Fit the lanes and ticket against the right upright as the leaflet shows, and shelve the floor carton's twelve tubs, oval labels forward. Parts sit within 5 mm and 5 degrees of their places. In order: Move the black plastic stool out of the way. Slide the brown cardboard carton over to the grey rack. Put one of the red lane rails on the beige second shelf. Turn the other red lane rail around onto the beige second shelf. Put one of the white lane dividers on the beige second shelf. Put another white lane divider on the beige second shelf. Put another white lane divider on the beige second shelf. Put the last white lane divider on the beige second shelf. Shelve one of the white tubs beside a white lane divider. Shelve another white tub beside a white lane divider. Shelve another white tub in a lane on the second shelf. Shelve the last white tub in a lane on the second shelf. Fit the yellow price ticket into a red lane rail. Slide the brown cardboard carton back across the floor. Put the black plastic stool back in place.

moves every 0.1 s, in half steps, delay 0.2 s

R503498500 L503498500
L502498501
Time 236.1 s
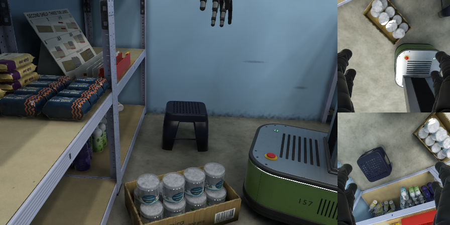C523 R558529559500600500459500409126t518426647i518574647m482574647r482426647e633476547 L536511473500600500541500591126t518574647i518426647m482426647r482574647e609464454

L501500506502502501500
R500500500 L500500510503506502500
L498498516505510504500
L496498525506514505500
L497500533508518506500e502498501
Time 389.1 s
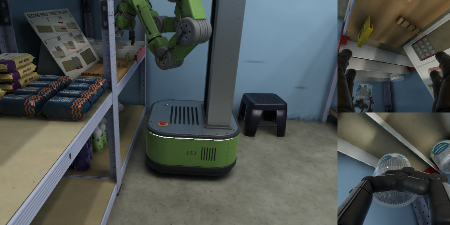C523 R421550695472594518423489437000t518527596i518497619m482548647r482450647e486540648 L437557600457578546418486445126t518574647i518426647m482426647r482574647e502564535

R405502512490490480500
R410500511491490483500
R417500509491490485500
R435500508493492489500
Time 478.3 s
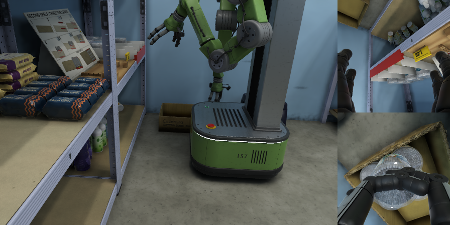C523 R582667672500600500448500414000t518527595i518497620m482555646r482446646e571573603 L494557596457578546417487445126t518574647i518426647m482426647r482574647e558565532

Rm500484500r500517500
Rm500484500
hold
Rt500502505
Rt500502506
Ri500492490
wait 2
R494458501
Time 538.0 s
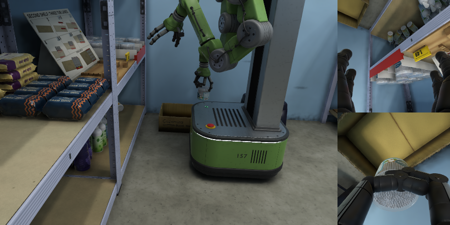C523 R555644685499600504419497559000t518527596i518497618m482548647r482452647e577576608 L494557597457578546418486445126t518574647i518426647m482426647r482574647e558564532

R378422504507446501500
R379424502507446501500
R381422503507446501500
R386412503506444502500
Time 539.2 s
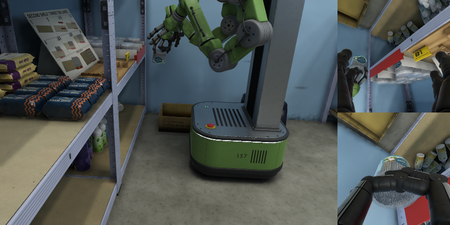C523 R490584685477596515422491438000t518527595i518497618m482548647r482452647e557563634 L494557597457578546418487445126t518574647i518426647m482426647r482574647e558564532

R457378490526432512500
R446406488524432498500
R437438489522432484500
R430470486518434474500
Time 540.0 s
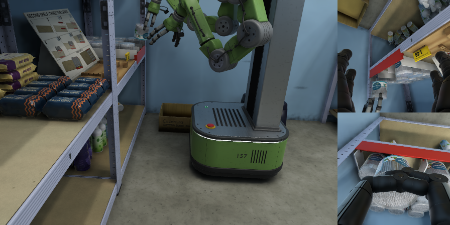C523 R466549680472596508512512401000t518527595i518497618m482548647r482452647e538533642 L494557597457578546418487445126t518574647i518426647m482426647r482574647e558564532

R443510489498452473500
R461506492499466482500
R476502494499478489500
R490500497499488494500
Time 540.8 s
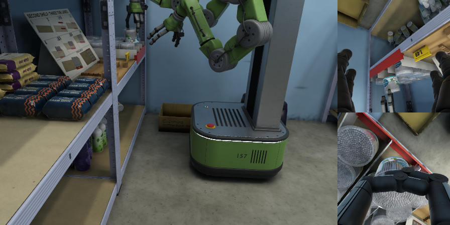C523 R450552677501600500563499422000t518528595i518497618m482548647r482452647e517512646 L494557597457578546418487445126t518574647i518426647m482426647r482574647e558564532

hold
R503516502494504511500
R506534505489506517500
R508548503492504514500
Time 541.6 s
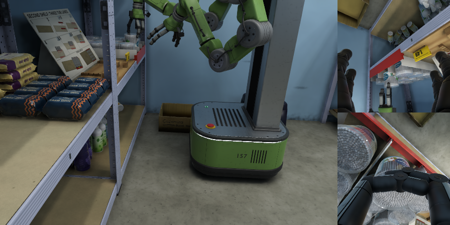C523 R450562677492600495561501421000t518527595i518497618m482548647r482452647e521524647 L494557597457578546418487445126t518574647i518426647m482426647r482574647e558564532

R496512499
R496510499
R498510499
R501510498
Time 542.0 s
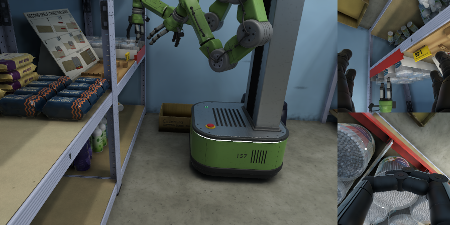C523 R449568677492600495561500421000t518527596i518497618m482548647r482452647e520528647 L494557597457578546418487445126t518574647i518426647m482426647r482574647e558564532

R501506498
hold
hold
hold
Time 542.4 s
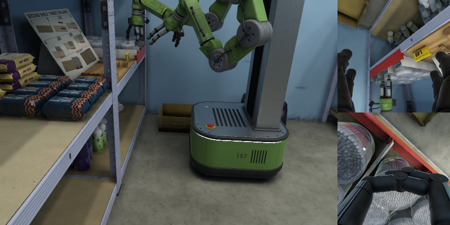C523 R449570677492600495561501421000t518527596i518497618m482547647r482452647e520530647 L494557597457578546418487445126t518574647i518426647m482426647r482574647e558564532

Rt500502509i500492490m500508500r500494500
Rt500502507i500492491m500512500r500490500
Rt500501506m500515498r500488499
Rm500508499r500493500
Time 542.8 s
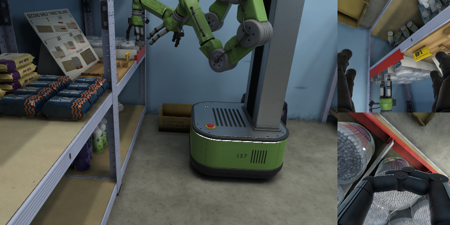C523 R449570677492600495561501421000t518528596i518497618m482550647r482450647e520530647 L494557597457578546418487445126t518574647i518426647m482426647r482574647e558564532

Rt500501507m500499500r500501500
Ri500492491m500495501
Rt500502508m500495501r500504500
Rt500501506
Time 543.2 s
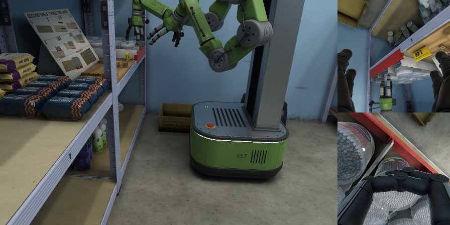C523 R449571677492600495561501421000t518528596i518497618m482559646r482443647e520530647 L494557597457578546418487445126t518574647i518426647m482426647r482574647e558564532

Rt500500504i500491491m500498500
Rt500499503i500491491
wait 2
Ri500491491
Rt500501504i500491491
Rt500501505i500491491
Rt500501504
hold
Rt500500503
hold
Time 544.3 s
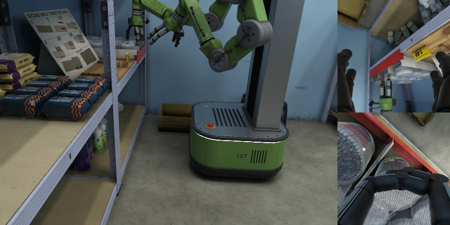C523 R449571677492600495561501421000t518527596i518498620m482554647r482445646e520530647 L494557597457578546418487445126t518574647i518426647m482426647r482574647e558564532

hold
R504464495 L501516470493500492500
R507436488502504501500e502458494 L500534442487502485500e503498490
R516440457501514506500 L498550418482504478500
R529466424501522508500 L500560406477504474500
R538484395502532514500 L502572403472502471500
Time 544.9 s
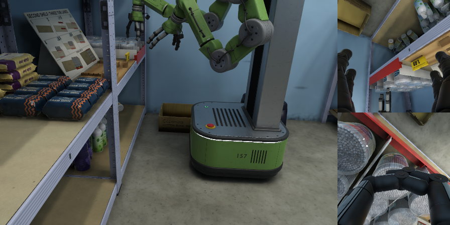C523 R450562675491599496559502419000t518527596i518497620m482554647r482445646e521526647 L494562589463583541416489447126t518574647i518426647m482426647r482574647e559564530

R542490378499538517500 L504578410469502471500
R536500369497540520500e568560432 L508584415468502475500e525472484
R523508366494540521500e561562438 L511588417470502479500
R508520367492538524500 L513590419474502482500
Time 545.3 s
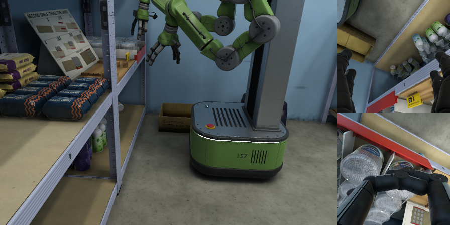C523 R457559653478598500537509407000t518527596i518497620m482554647r482445646e533534635 L495578569483595524413497450126t518574647i518426647m482426647r482574647e563561525

R495530369488536526500 L511588420477502487500
R487532381488534526500e528564461 L511578427480504490500e515506494
R483528398487528523500e516528479 L510566439485504491500e519508495
R486522423488520519500e514510485 L507548455489502494500e514508495
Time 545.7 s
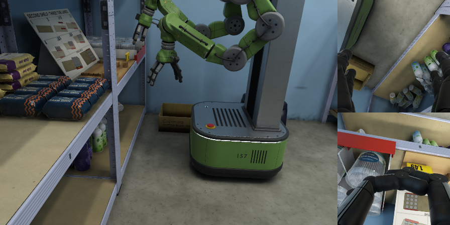C523 R458563625461592503508507401000t518527596i518497620m482554647r482445646e544549623 L498597551495600507412499452126t518574647i518426647m482426647r482574647e568560522

R492516448492512514500 L506532469491500498500
R498508473495506509500 L504516485
hold
L500500500500500500500
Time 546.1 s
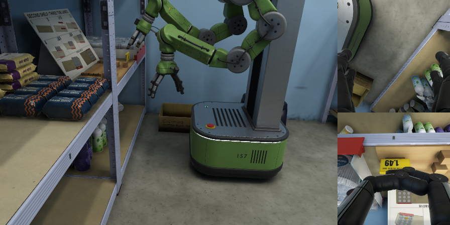C523 R455568611451587504494501400000t518527596i518497620m482554647r482445646e549555618 L499606542500600500412500453126t518574647i518426647m482426647r482574647e571562521

R502500501
hold
hold
R502500501
hold
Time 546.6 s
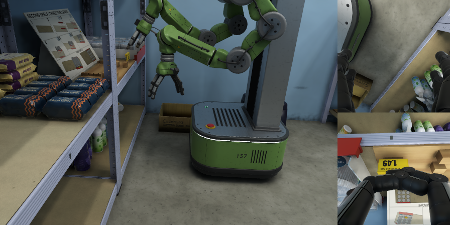C523 R455568610450587503494500400000t518527596i518497620m482554647r482445646e549556617 L499607542500600500411500453126t518574647i518426647m482426647r482574647e571562521

hold
R500498500
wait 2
Rt500493519i500493501m500493500r500507500
Rt500489525i500510508
Rt500489525i500511508
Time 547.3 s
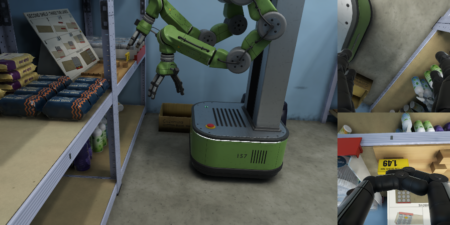C523 R455568611450587503494500400000t518527596i518497620m482554647r482445646e549556618 L499607542500600500412500453126t518574647i518426647m482426647r482574647e571562521

Rt500487525i500512508
Rt500484524i500513507
Rt500482519i500513506
Rt500481517i500514505
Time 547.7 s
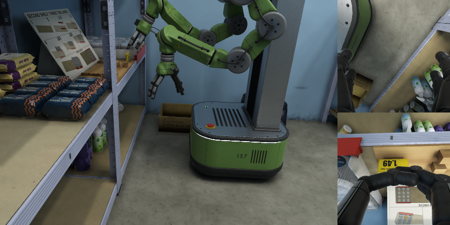C523 R455568611450587503494500400000t518519614i518510632m482548647r482452646e549556618 L499607542500600500412500453126t518574647i518426647m482426647r482574647e571562521

Rt500481514i500515504
Rt500481509i500514503
Rt500479508i500512503
Rt500471509i500509502
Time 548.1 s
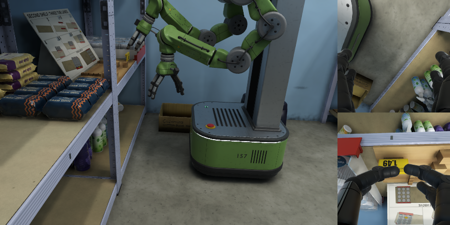C523 R455568611450587503494500400010t518499635i518525640m482548647r482452646e549556618 L499607542500600500412500453126t518574647i518426647m482426647r482574647e571562521

Rt500468507i500506502
R500502500t500474503i500505502
R493514502i500505502
R486528502i500505502
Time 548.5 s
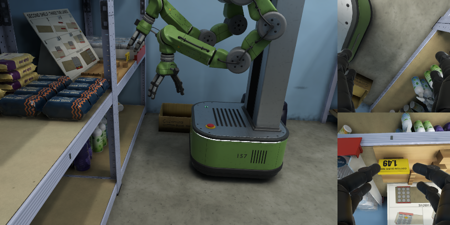C523 R455568611450587503494500400055t518467646i518538643m482548647r482452646e549556618 L499607542500600500412500453126t518574647i518426647m482426647r482574647e571562521

R486536502499500502500i500505502
R490534500i500505502
R494528501i500504501
R497518500
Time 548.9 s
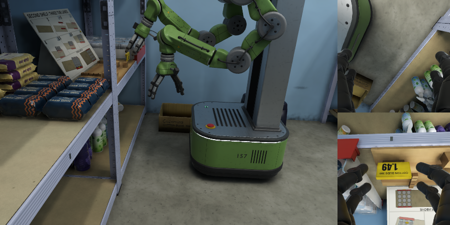C523 R452573611450587503494500400075t518452646i518544645m482548647r482452646e549558618 L499607542500600500412500453126t518574647i518426647m482426647r482574647e571562521

R499510502
hold
hold
hold
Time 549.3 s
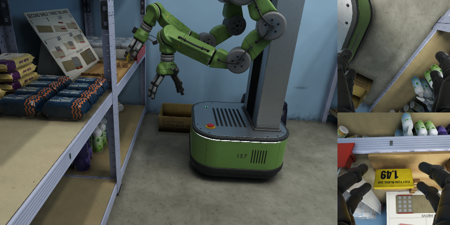C523 R451578611450587503494500400079t518452646i518547646m482548647r482452646e550560618 L499607542500600500412500453126t518574647i518426647m482426647r482574647e571562521

Rm500485500r500515500
hold
Rm500486500r500514500
Rm500485499r500514499
hold
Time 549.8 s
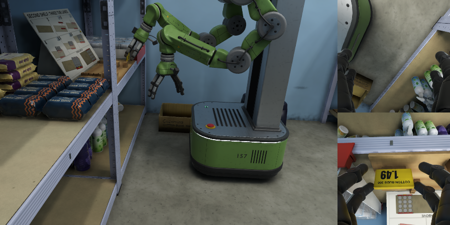C523 R451578611450586503494500400079t518452646i518547646m482541647r482459647e550560618 L499607542500600500412500453126t518574647i518426647m482426647r482574647e571562521

Rm500485498r500514499
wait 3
R504468501500500497500
R511440506499500492500
R535444520495500474500
R557468537493500457500
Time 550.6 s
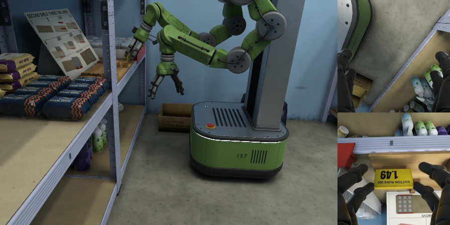C523 R451576611451587503494500400079t518452646i518547646m482540647r482459647e549559618 L499607542500600500412500453126t518574647i518426647m482426647r482574647e571562521

R558488563494500462500
R546502587496500479500
R533516614500500500500
R522524631503500515500e539528528
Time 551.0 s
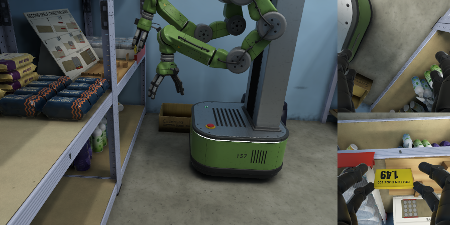C523 R461568619471596499494498400079t518452646i518547646m482540647r482459647e545548620 L499607542500600500412500453126t518574647i518426647m482426647r482574647e571562521

R517526638504500521500
R517526638506500522500
R517524625506500522500
R514520605505502519500
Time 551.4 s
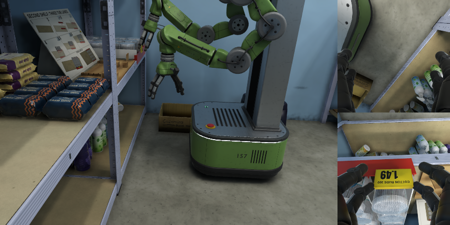C523 R466572645464593499495497400079t518452646i518547646m482540647r482459647e552552627 L499607542500600500412500453126t518574647i518426647m482426647r482574647e571562521

R509512576505502514500
R506508551503500510500
R503504525
hold
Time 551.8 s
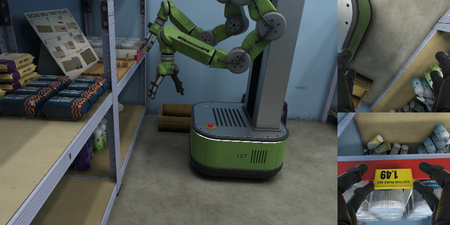C523 R468576668452588502495499400079t518452646i518547646m482540647r482459647e556558631 L499607542500600500412500453126t518574647i518426647m482426647r482574647e571562521

R501498498502502501500
hold
hold
R490502500
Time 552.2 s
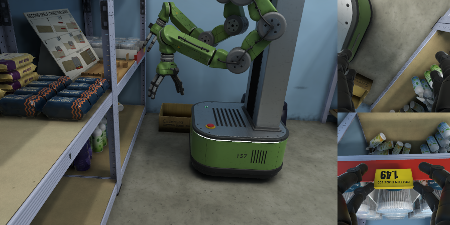C523 R468577671450587502495499400079t518452646i518547646m482540647r482459647e556559632 L499607542500600500412500453126t518574647i518426647m482426647r482574647e571562521

R480504500501500498500
R480504500
R487502500
R494504501
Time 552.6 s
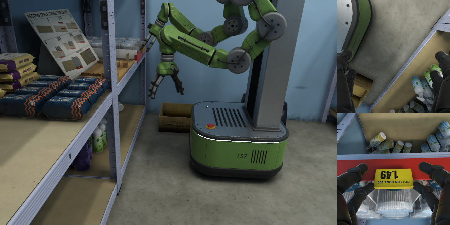C523 R466578671450587503494500400079t518452646i518547646m482540647r482459647e555558633 L499607542500600500412500453126t518574647i518426647m482426647r482574647e571562521

R498504499
R501506498
R503506500
hold
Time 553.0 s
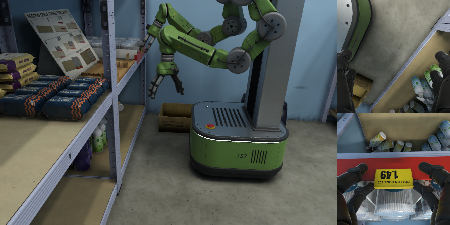C523 R464579671451587503494500400079t518452646i518547646m482540647r482459647e553559633 L499607542500600500412500453126t518574647i518426647m482426647r482574647e571562521

hold
Rm500509500r500494500
Rm500513500r500491500
Rm500517499r500489499
Rm500515498r500490499
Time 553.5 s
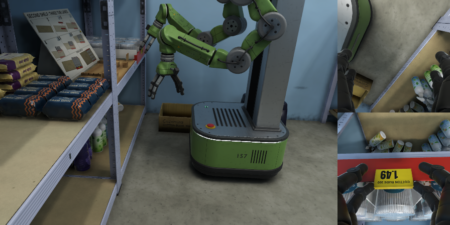C523 R464579671450587503494500400079t518452646i518547646m482540647r482458647e554559633 L499607542500600500412500453126t518574647i518426647m482426647r482574647e571562521

Rm500510499r500493499
Rm500506499r500495500
R500502500500500500500m500501500r500497500
Rm500497501r500499501
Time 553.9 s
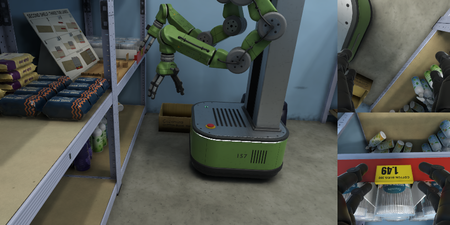C523 R464580671450587503495500400079t518452646i518547646m482550647r482453647e554559633 L499607542500600500411500453126t518574647i518426647m482426647r482574647e571562521

Rm500492502r500501501
Rm500489502r500503501
Rm500487501r500505501
Rm500486500r500503500
Rm500488498
R503504500m500495498r500500498
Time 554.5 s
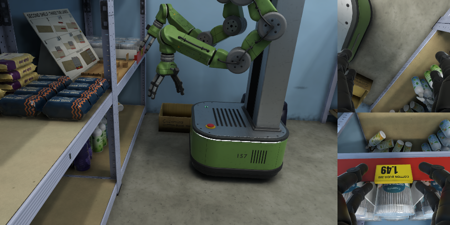C523 R464579671450587502495500400079t518452646i518547646m482544648r482455648e554559633 L499607542500600500412500453126t518574647i518426647m482426647r482574647e571562521

R507500498m500504498r500499498
R512494497m500510500r500498498
R524482498m500514500
R534472499m500508500r500498500
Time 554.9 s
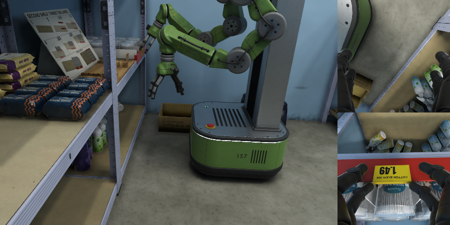C523 R465580671450587503495500400079t518452646i518547646m482535646r482456647e554559633 L499607542500600500412500453126t518574647i518426647m482426647r482574647e571562521

R532474497m500503500r500499501
R520486498
hold
hold
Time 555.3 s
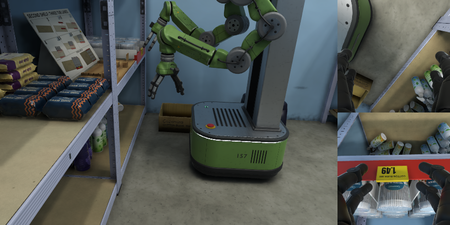C523 R470575671450587503495500400079t518452646i518547646m482547646r482454646e557558631 L499607542500600500412500453126t518574647i518426647m482426647r482574647e571562521

R507526511506484492500t500502500i500498500m500499500r500501500
R516556522514466483500t500508500i500493500m500493500r500507500
R523578533518452476500t500513500i500487500m500488500r500512500
R529590535521444473500t500512500i500488500m500488500r500512500
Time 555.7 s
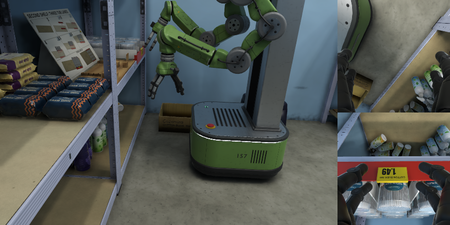C523 R472577671452588502499502400079t518452646i518547646m482546647r482454647e558558632 L499607542500600500412500453126t518574647i518426647m482426647r482574647e571562521

R535598533518438474500t500512500i500488500m500488500r500512500
R542598530517436475500t500511500i500488500m500488500r500512500
R549596525517434478500t500511500i500488500m500488500r500512500
R558594520516432479500t500511500i500488500m500488500r500512500
